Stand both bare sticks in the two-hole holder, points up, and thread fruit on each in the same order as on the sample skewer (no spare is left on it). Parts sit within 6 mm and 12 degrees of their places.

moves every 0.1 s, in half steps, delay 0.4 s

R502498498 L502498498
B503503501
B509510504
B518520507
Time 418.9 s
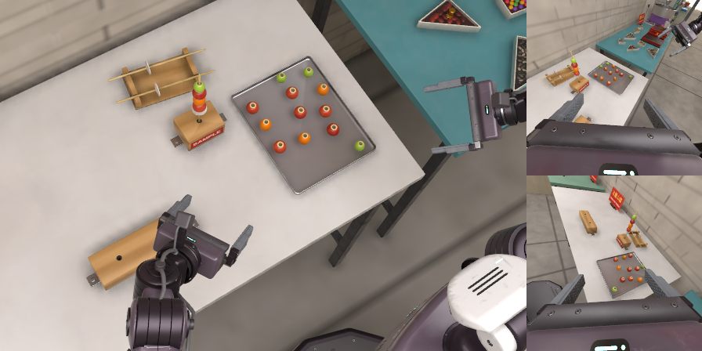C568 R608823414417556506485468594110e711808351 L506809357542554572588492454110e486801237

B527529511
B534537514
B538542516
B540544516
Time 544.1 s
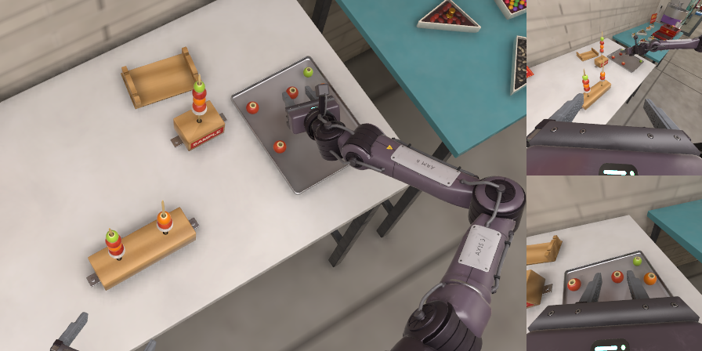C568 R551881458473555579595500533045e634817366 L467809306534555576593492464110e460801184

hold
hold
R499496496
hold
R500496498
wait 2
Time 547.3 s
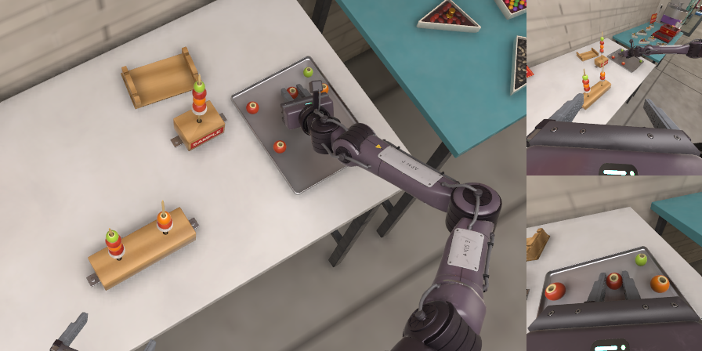C568 R549892465473555579594500533028e628826367 L467809306534555576593492464110e460801184

R485444482502496500500
R473448467500490500500
R463450451500484500500
R453452436500478500500
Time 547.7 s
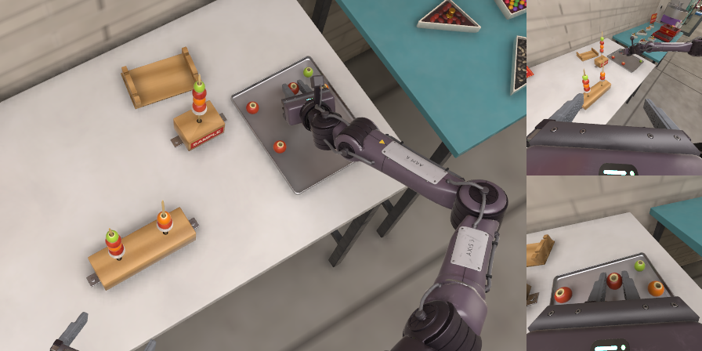C568 R549883464473555579594500533027e630821367 L467809306534555576593492464110e460801184

R445454423500474500500
R442454415500470500500
R441458411500468500500
R443458411500466500500
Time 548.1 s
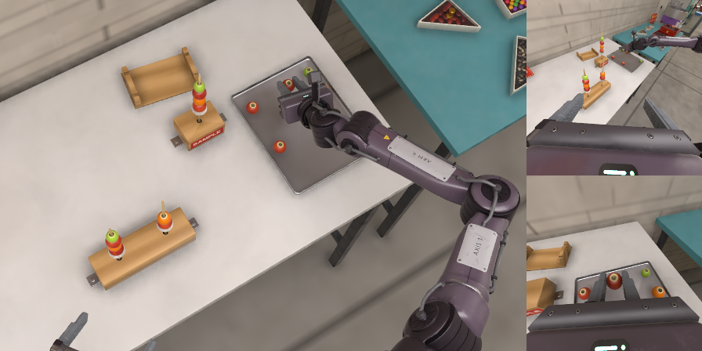C568 R542872456465555576591500542027e634815367 L467809306534555576593492464110e460801184

R445458411500464500500
R449456410500464502500
R451456408500462502500
R453454408500462500500
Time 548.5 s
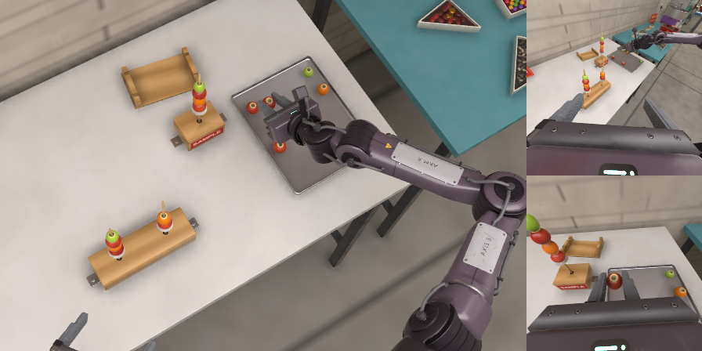C568 R529862438449555566579500561027e637810366 L467809306534555576593492464110e460801184

R453454408500464500500
R455452407500464500500
R459450407500466500500
R461448407500468500500
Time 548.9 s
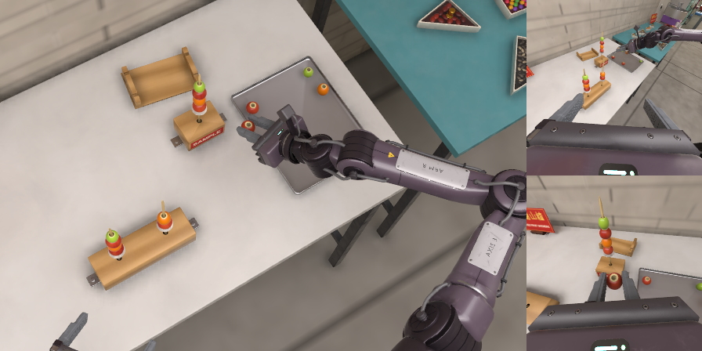C568 R517853418432555549558500581027e638806366 L467809306534555576593492464110e460801184

R461448407500470500500
R463450410498474500500e462522517
R467452422498480500500e454522518
R470454429500486500500
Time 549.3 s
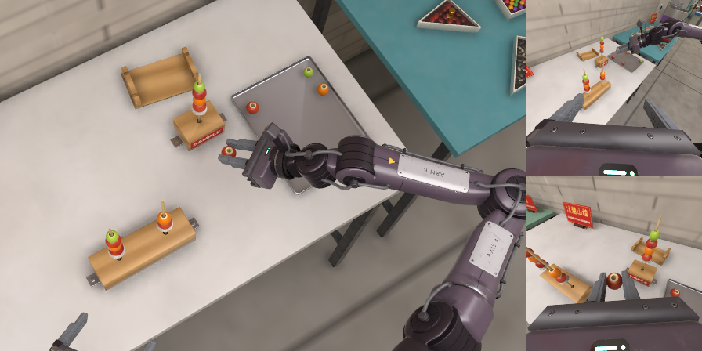C568 R507842397422555530535499594027e636808367 L467809306534555576593492464110e460801184

R471456435
R470460444
R473472463
R481484482
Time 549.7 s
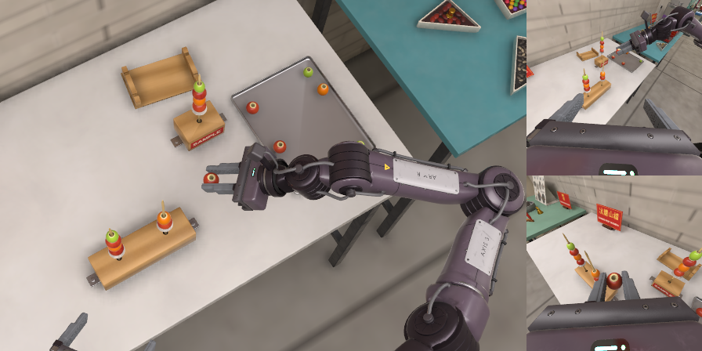C568 R499831379418555515518500598027e627813371 L467809306534555576593492464110e460801184

R493494493
hold
hold
hold
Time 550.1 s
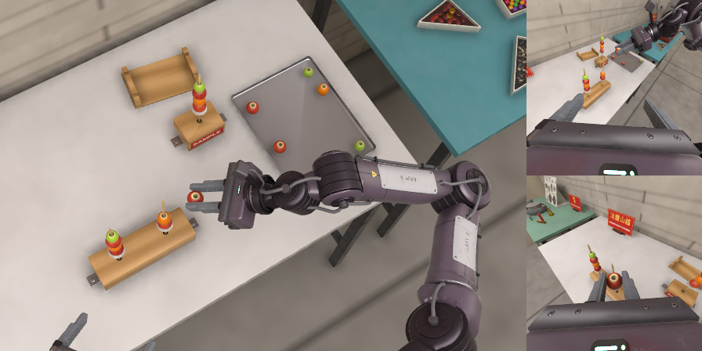C568 R492824369417555514516500599027e615816374 L467809305534554576593492464110e460801184

hold
hold
hold
R504500499
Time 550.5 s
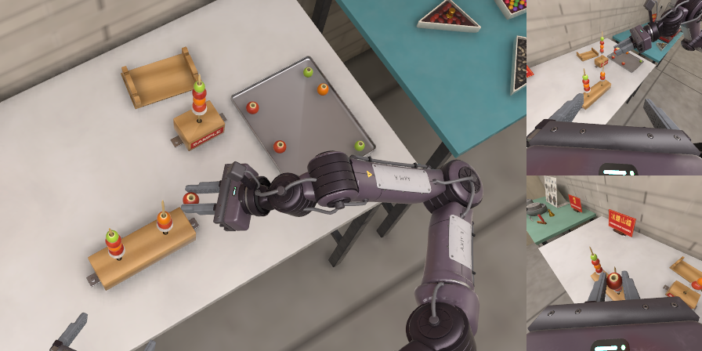C568 R491824368417555514517500599027e615816374 L467809305534555576593492464110e460801184

hold
R502498500
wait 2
R486498500
R470498504
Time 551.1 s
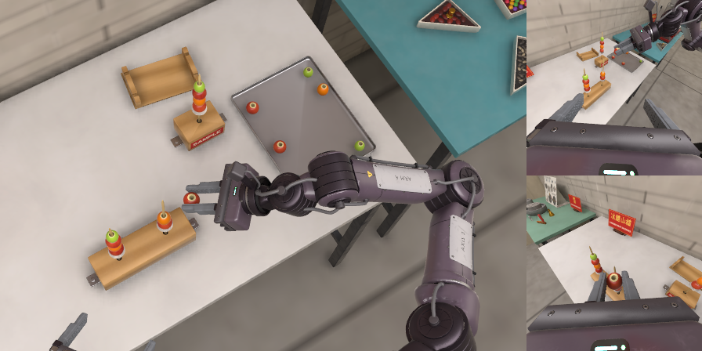C568 R492824369418555514517500599027e615816374 L467809305534555576593492464110e460801184

R460498506
R456498504
R460502504
R468510504
R484514502
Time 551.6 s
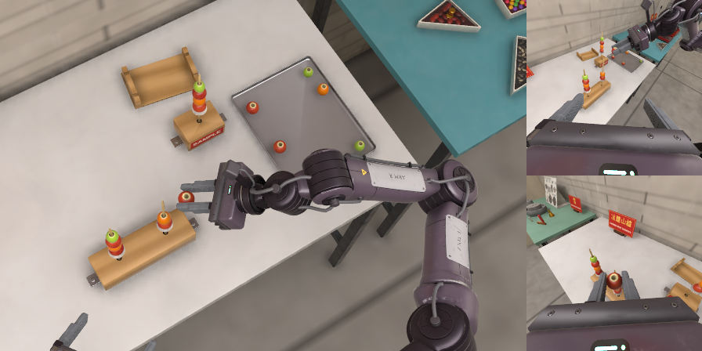C568 R487824370418555514516500599027e608818375 L467809305534555576593492464110e460801184

R496518501
R502520500
R502520500
R502522498
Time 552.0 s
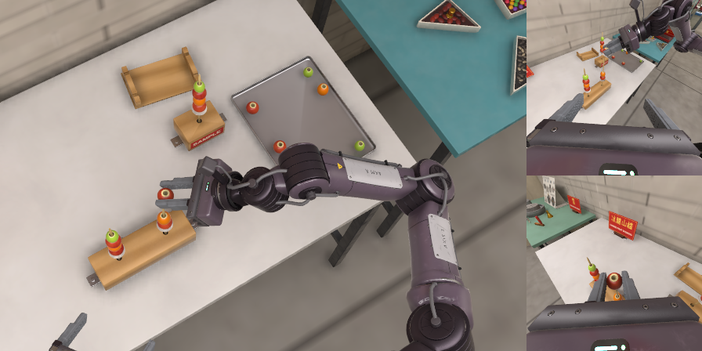C568 R478826371418555514516500599027e602820375 L467809305534554576593492464110e460801184

R502524498
R502530500
R502534500
R502542500
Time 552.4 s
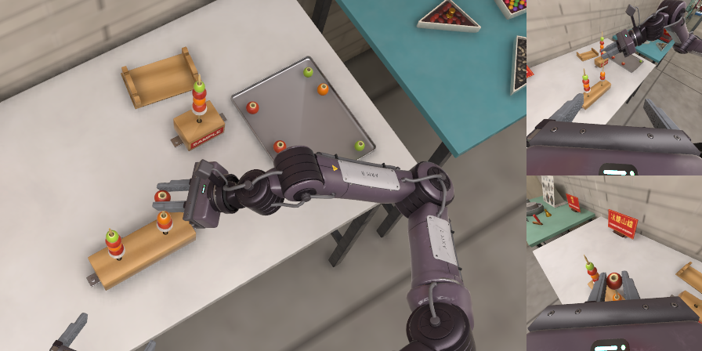C568 R478831371418555514516500599027e603822374 L467809305534554576593492464110e460801184

R502548500
R500550502
R500548502
R502538500
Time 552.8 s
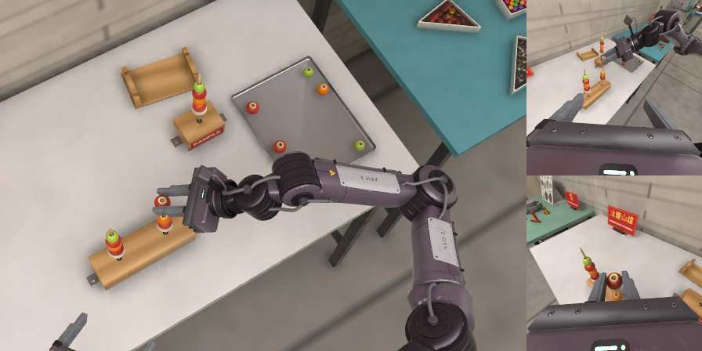C568 R478838371418555514517500599027e606825373 L467809305534554576593492464110e460801184

R502524500500500500518
hold
hold
hold
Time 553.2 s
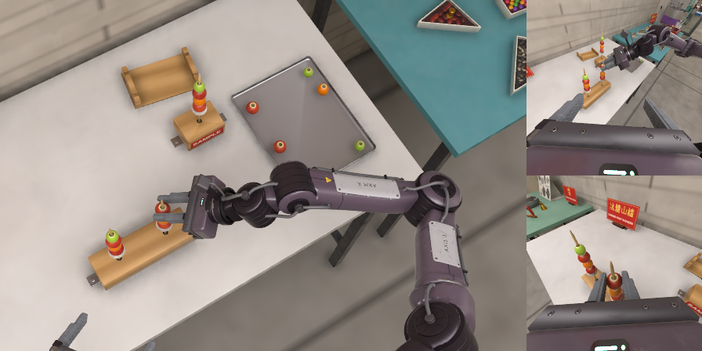C568 R478849371418555514516500599027e609828372 L467809305534555576593492464110e460801184

hold
hold
hold
hold
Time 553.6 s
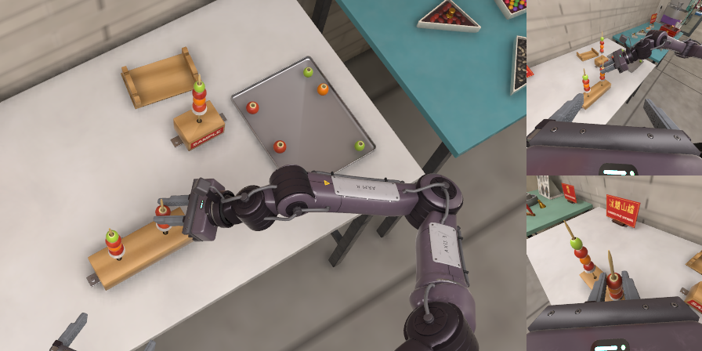C568 R478851372418555514516500599032e609828371 L467809305534554576593492464110e460801184

R520496495
R537492493500498500497
R546488494
R548486493500500500500
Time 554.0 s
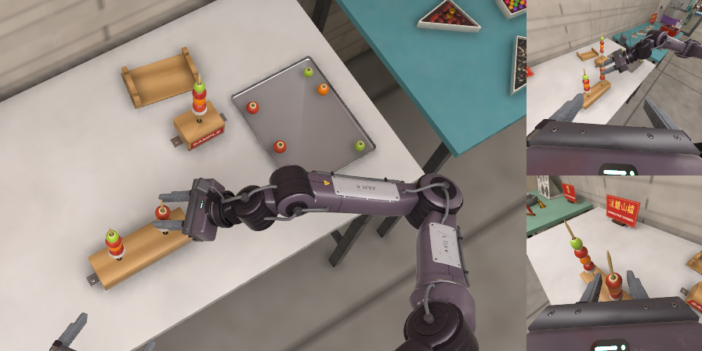C568 R478851372418555514516500599045e609828371 L467809305534554576593492464110e460801184

R545482502500502500497
R544476514
R554478529500508500497
R566480541500516500500
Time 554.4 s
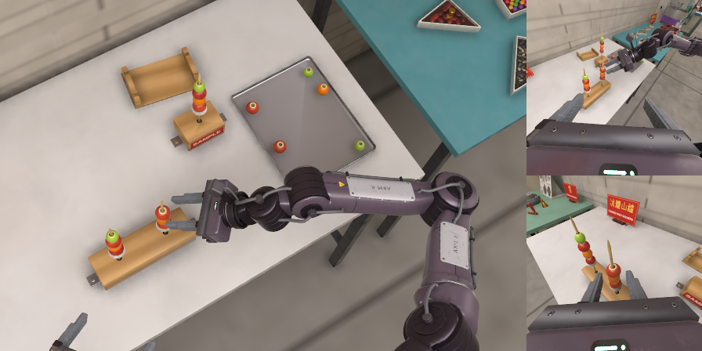C568 R487849370418555513516500599042e618824371 L467809305534554576593492464110e460801184

R578488550500524500500
R584494555500530500500
R589500556498532498500
R587506557498534498500
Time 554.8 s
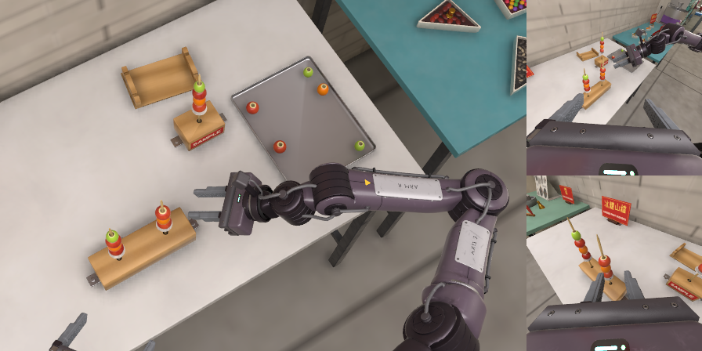C568 R499845376419555519523500597036e631814369 L467809306534554576593492464110e460801184

R584512555500536500500
R584516553500536500500
R582518549500536498500
R581522545500536498500
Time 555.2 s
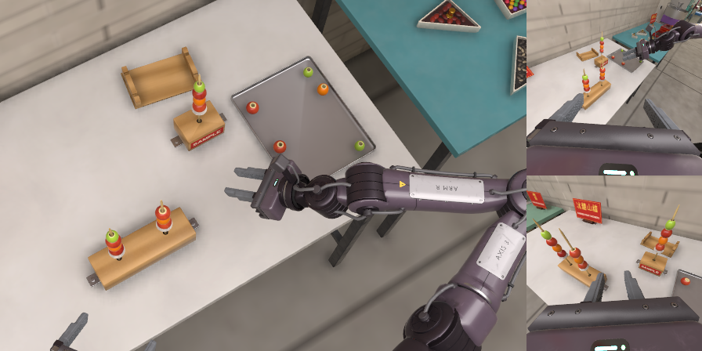C568 R518845389426556537546501589036e645795361 L467809306534554576593492464110e460801184

R581526543500534500500
R581528543500536500500
R580530541500536498500
R582532539500536498500
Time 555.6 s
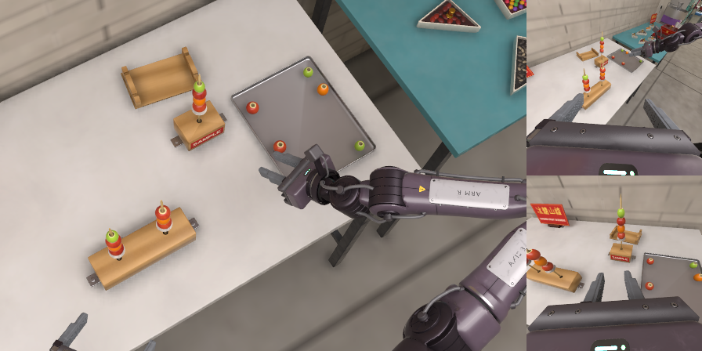C568 R538850402441557558571501571036e650782354 L467809306534555576593492464110e460801184

R584536539500536498500
R586542537500536500500
R588548538500534500500
R588552536500532498500
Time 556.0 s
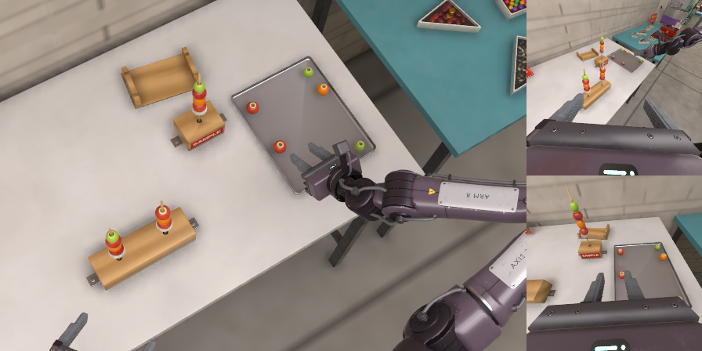C568 R554856410457557570586501551036e651776351 L467809306534555576593492464110e460801184

R581550533500528498500
R575550528500524500500
R562550524500514500500
R549548519500506500500
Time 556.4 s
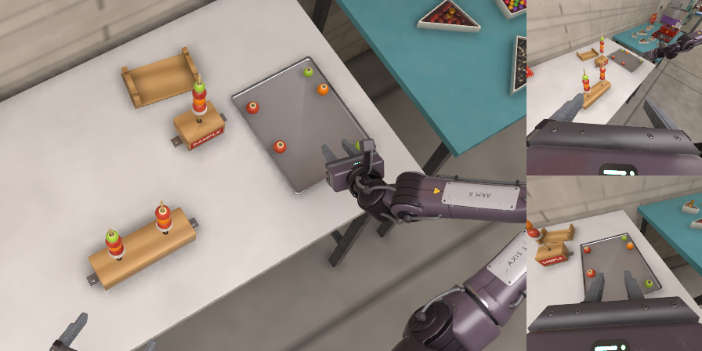C568 R573867419477558579596500527036e650776351 L467809306534555576593492464110e460801185

R530536514
R516524510
R506510503
hold
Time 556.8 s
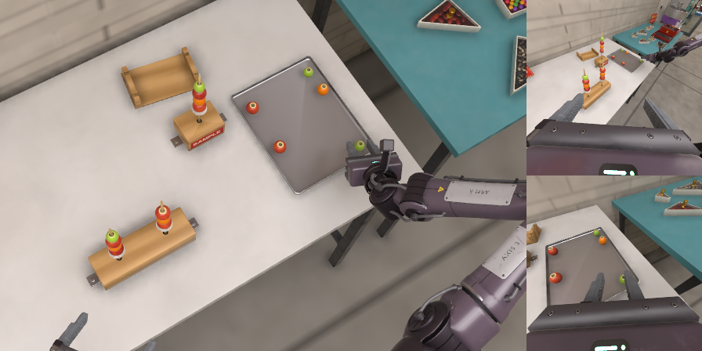C568 R587879425487558581599500516036e648778354 L467809306534555576593492464110e460801184

R499498496
hold
hold
hold
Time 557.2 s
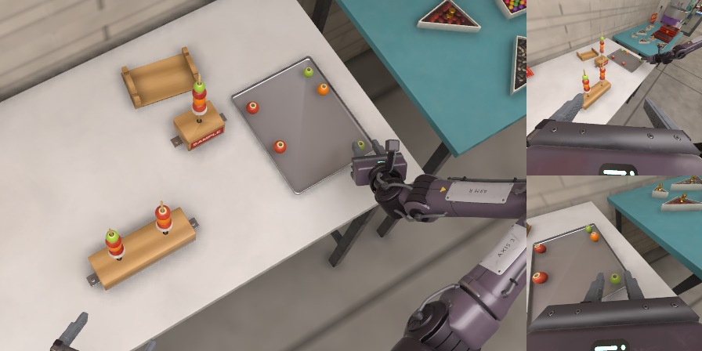C568 R589882426487558581599500516036e648780355 L467809306534555576593492464110e460801184

hold
R498496498
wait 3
R500508502
R499518508
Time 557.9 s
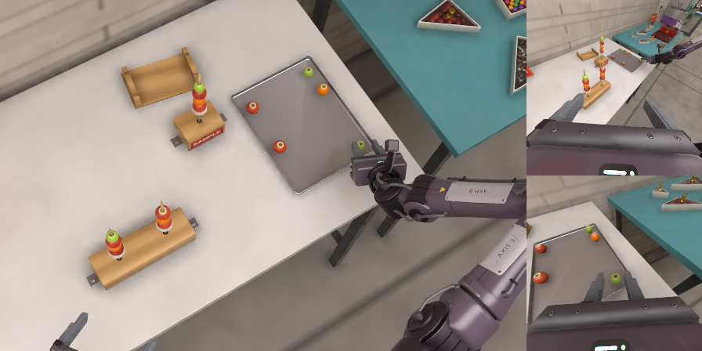C568 R589882427487558581599500516036e648780355 L467809306534555576593492464110e460801185

R500524512
R498524512
R500524512500500498500
R499524510500500498497
R499520508
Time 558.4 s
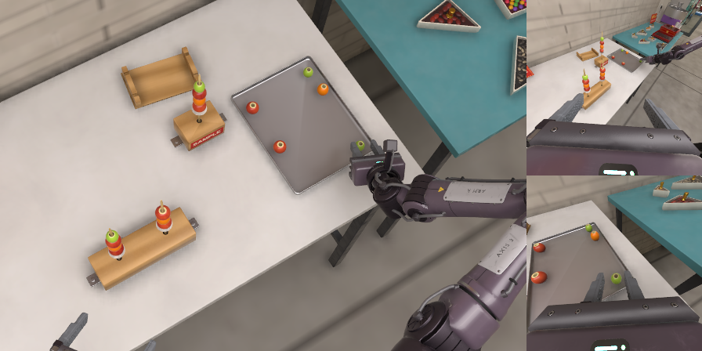C568 R589885428487558581599500516036e647784357 L467809306534555576593492464110e460801185

R499514506500500500496
R500506502
R502500500500500500497
hold
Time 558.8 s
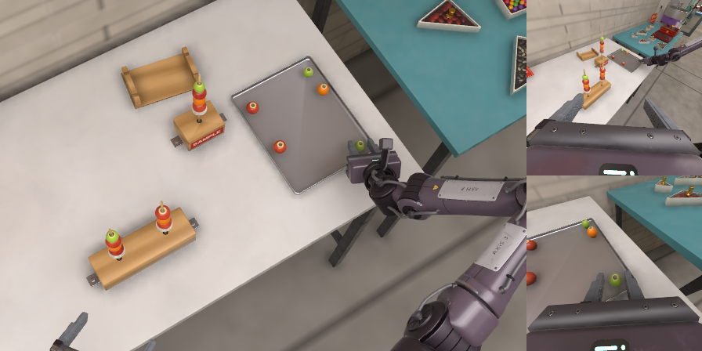C568 R588891431488558580599500516036e646789359 L467809306534555576593492464110e460801184

R499496496500502500497
hold
R500498498500500500497
hold
